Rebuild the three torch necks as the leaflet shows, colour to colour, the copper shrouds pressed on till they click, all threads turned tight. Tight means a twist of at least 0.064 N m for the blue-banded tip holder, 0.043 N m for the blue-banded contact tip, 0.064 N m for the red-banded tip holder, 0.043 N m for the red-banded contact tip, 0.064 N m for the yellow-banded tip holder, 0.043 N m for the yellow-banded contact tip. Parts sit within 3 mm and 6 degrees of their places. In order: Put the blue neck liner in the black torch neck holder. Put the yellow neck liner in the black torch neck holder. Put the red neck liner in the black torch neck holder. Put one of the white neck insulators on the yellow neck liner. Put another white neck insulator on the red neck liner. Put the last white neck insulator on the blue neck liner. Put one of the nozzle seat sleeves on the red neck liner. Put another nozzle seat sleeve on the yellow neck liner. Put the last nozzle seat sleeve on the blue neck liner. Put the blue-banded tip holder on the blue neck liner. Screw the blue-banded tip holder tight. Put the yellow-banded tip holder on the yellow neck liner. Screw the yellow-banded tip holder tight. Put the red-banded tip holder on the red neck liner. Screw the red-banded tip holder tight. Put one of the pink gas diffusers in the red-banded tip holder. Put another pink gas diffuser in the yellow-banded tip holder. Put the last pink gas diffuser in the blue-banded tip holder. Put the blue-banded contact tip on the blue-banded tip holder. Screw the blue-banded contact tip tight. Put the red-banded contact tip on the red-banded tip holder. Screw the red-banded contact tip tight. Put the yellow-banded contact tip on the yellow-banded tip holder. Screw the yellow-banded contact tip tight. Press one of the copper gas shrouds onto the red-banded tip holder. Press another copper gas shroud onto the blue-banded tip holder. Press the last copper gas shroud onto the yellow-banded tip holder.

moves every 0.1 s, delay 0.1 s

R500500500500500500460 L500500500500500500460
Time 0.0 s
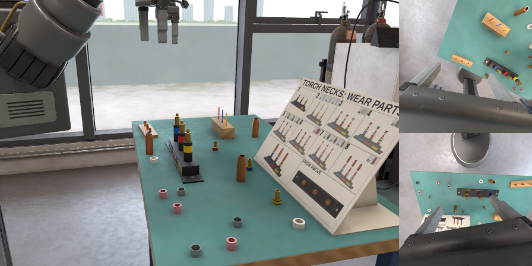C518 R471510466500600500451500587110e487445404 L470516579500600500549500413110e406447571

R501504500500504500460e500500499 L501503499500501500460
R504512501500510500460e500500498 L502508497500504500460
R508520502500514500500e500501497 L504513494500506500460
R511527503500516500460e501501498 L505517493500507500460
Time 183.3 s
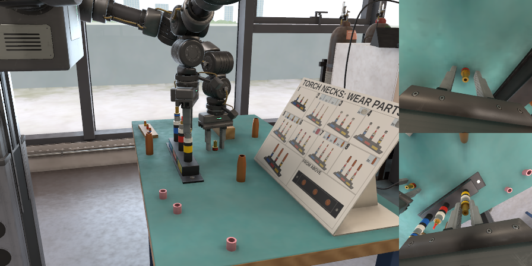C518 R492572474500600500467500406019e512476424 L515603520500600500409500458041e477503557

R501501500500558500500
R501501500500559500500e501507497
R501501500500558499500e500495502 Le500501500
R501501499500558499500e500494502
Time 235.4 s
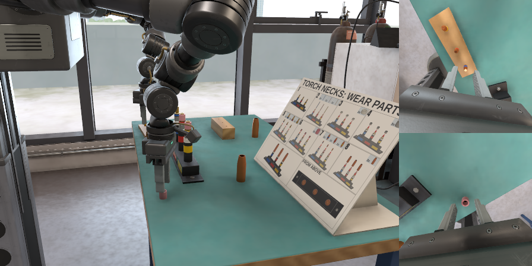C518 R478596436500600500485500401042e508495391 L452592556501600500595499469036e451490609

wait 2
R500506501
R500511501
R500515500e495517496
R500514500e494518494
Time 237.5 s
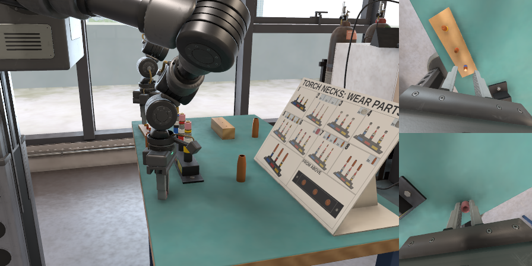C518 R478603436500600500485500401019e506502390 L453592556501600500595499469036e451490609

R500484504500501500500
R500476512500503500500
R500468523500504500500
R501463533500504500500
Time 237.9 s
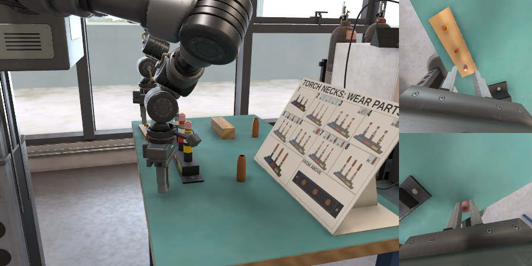C518 R479596439500600500482500402019e509496395 L453592556501600500595499469036e451490609

R502461540499504500500
R502461543499504501500
R501462544500504501500e505463546
R502464545500503500500
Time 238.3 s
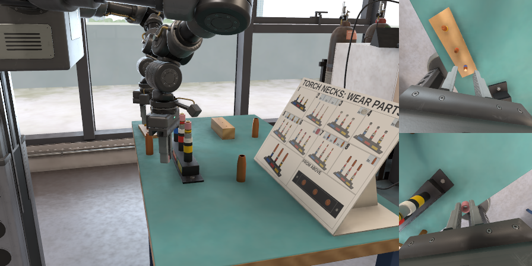C518 R479580454500600500477500403019e512483413 L453592556501600500595499469036e451490609

R502466546500503500500
R502468548500504500500
R502471550500504500500e492468543
R502474552500504500500e489465544
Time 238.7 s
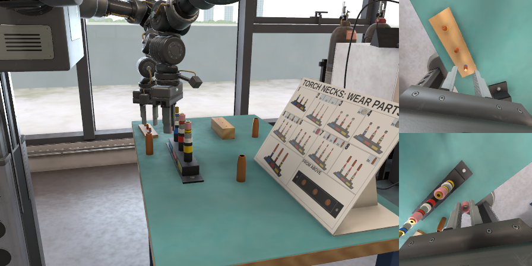C518 R480567473500600500472500404019e511470430 L452592556501600500595499469036e451490609

R502477553501504500500e486472543
R502481554501504500500e485483541
R502484555501504500500
R503489555500504500500
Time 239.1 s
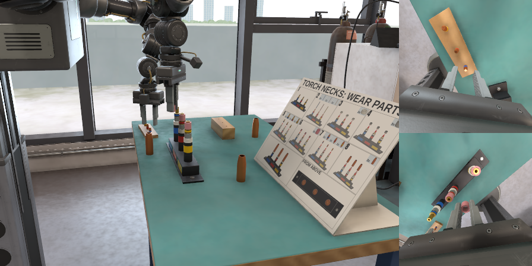C518 R481559494500600499467499406019e505462447 L452592556501600500595499469036e451490609

R503493552500503500500
R502498545500503500500
R501504535501504499500
R501511523501504499500
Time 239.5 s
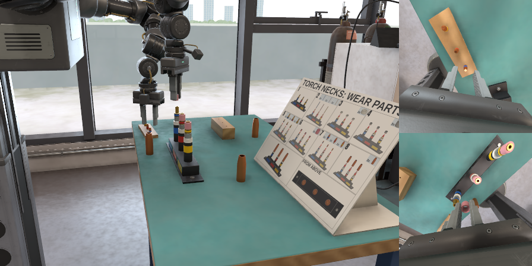C518 R481556513499600499463499407019e498463462 L452592557501600500595499469036e451490609

R501514512
R501513504
R501508501
R500504500
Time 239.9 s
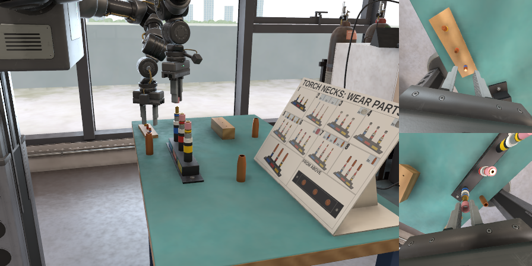C518 R482561518500600500460500408019e497467465 L453592556501600500595499468036e451490609

R499501500
hold
hold
hold
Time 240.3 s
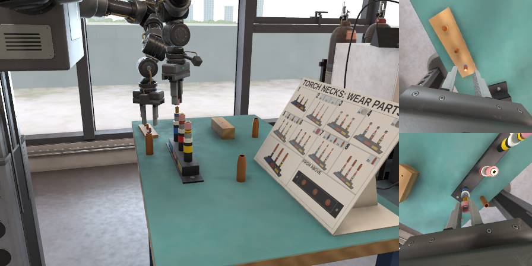C518 R482562518500600500460500408019e497467465 L453592556501600500595499469036e451490609

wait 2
R500502499
R501505499500499500500
R502506499500492500500
R502504500500485500500
R500502500500481500500
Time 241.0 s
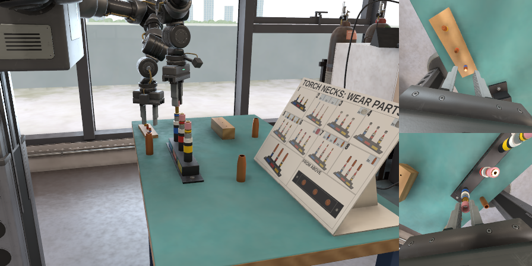C518 R482564518500600500466500406019e497468465 L453592556501600500595499469036e451490609

R499501500500480500500e497493503
R499501500500480500500
R500501499500480500500
R500500499500480500500
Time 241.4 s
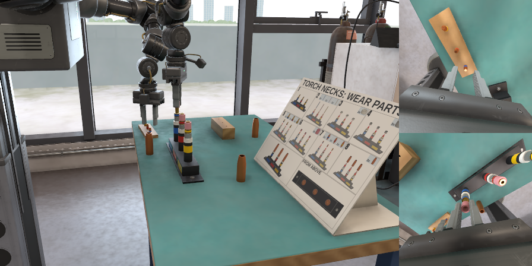C518 R482564518500600500493500400019e496466466 L452592556501600500595499469036e451490609

R501500499500481500500
R500500500500487500500
hold
hold
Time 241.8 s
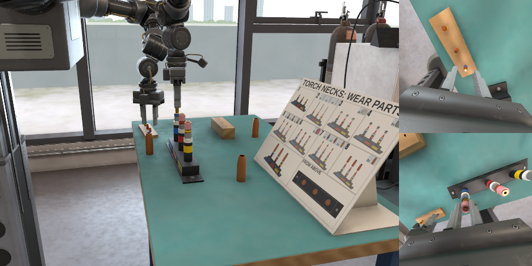C518 R482564518500600500515500401019e495465466 L452592556501600500595499469036e451490609

hold
R500504500 L500506499
R500508500 L501513498
R500510499 L500517499
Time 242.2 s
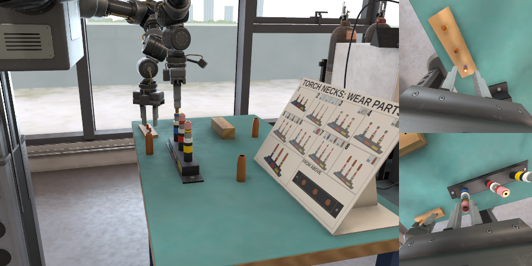C518 R482566518500600500515500401019e495466466 L453594556500600500595500469036e451492609

R500510499 L501516500
R500508499 L500512500
R500505500 L500508499
hold
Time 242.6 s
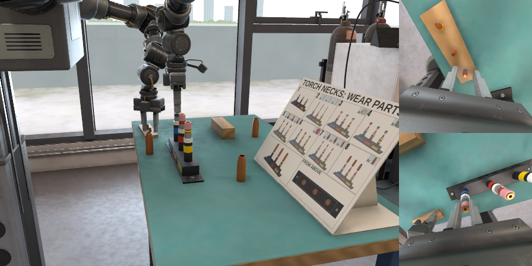C518 R482569518500600500515500401019e496468467 L453599556500600500595500469036e450496608

hold
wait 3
R500500500500500500527 L500500500500500500470
hold
hold
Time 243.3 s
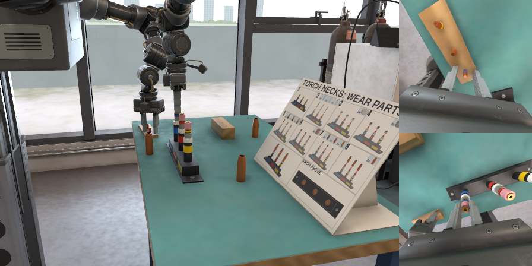C518 R482569518500600500515500401030e495468467 L453600556501600500595499468025e450497608

hold
hold
hold
R499497499
R500492499
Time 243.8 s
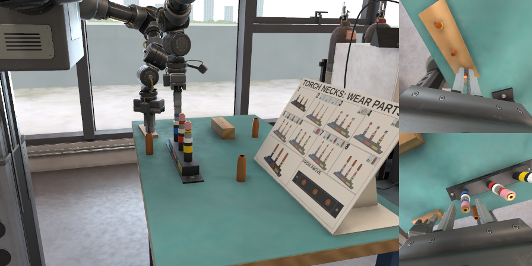C518 R482569518500600500515500401046e496468467 L453600556501600500595499468008e450497608

R501486499 L500496500
R501480499 L500491500
R507479495 L502481498500497500500
R517482489 L505471493500492500500
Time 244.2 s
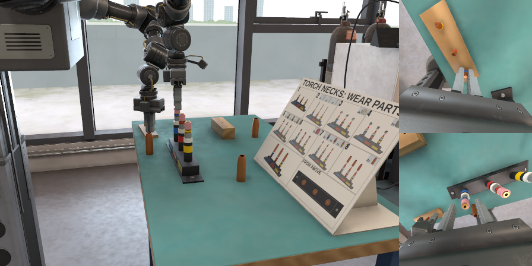C518 R482563518500600500515500401046e496463465 L453597556501600500595499469008e451494608

R529489481 L511461485500487500500
R540495475e513491473 L516454478501484501500
R547500471 L521451472501483501500
R548503469 L523452470500483501500
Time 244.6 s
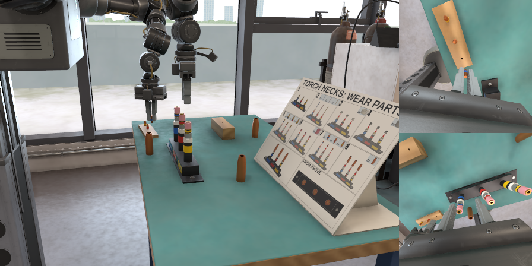C518 R494559510500600500515500401046e501460455 L457582550500600500599500486008e459481602

R548506469 L524454468500483500500e522457468
R547510470 L525456466500483500500e520458466
R547512471 L527460463500483500500e518463464
R547515471 L530466460500482500500e517470462
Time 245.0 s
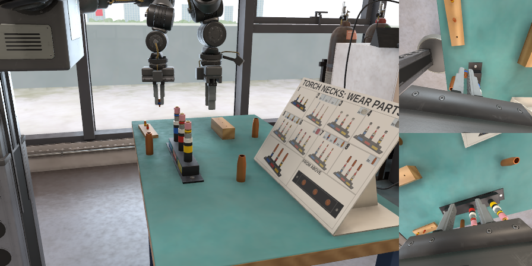C518 R513562499500600500515500401046e506462444 L467564537500600500600500509008e467465589

R547515471 L530475460500483500500
R547515471 L528485463500483500500
R545515472e506519487 L522497470499484500500
R542514474e506522487 L516508480499485500500
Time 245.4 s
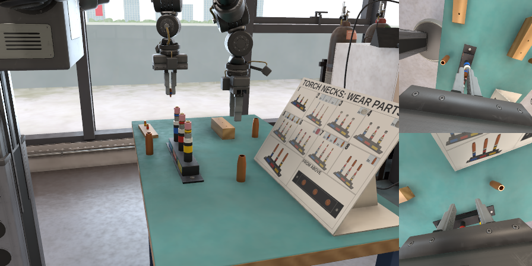C518 R532568487500600500515500401046e508467439 L479555522500600501595500533008e473460575

R537512477e505523490 L509513489500488500500
R530509482e503518495 L504513496
R521507486 L501510499500486500500
R514505491 L499505500499466500500
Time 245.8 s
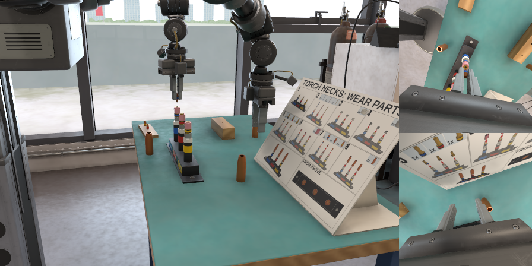C518 R546573479500600500515500401046e510475436 L482560518500600501589500546008e475464572

R508502496 L499501501499447499500
R503501499 L499500501500440499500e500503502
L499500500500439500500e500492496
L500499499500439500500
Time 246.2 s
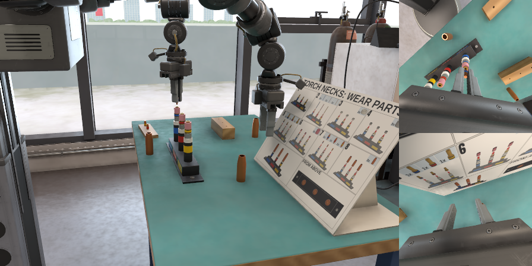C518 R549574477500600500515500401046e510476437 L482560518500600500530500595008e475465572

L500499499500439500500
L500500500500438500500e500503501
L500500501500439500500
L500500501500439500500e500496498
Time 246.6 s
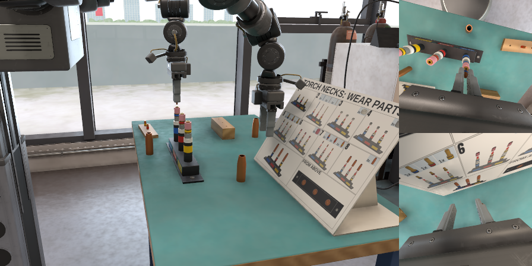C518 R549574477500600500515500401046e510476437 L482560518500600500458500591008e475466572

L500500500500439500500e500495498
L500500499500440500500
L500499499500439500500
L500500500500439500500e500504503
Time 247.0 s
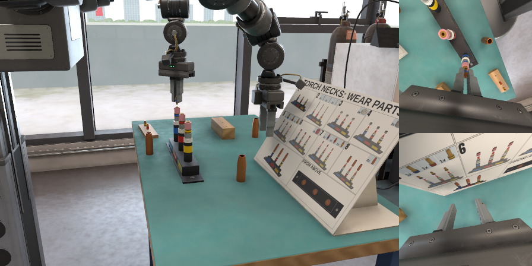C518 R549574477500600500515500401046e510476437 L482560518500600500405500531008e475466572

L500500501500439500500e500499500
L499500500500439500500e500492499
L499499499500438500500
L499500500500439500500e500501501
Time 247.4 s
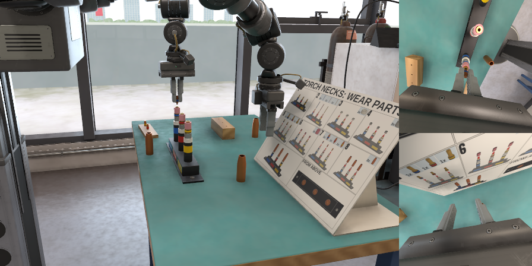C518 R549574477500600500515500401046e510476437 L482560518500600500419500442008e475464572

L500500500499451500500
L500500501500474500500
L500500500500492500500
L500500499500499500500
